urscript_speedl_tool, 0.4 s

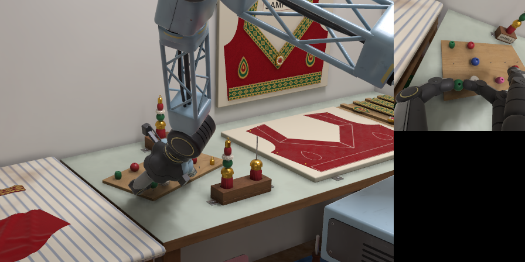R -107 664 1483, -35 69 63, 74 -21 64, 16, tips 0 -23 157, 30 111 168, 0 17 160, -30 108 169. Camera 696, 0 34 94, 100 0 0

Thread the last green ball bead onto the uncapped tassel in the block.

speedl(in_tool([0.052, 0.064, -0.090, 0.00, 0.00, 0.00]), a=5)
rq_move(253)
set_thumb([0.000, 0.000, 0.000])
set_index([0.000, -0.019, 0.013])
set_middle([0.000, -0.003, 0.001])
set_ring([0.000, -0.018, 0.009])
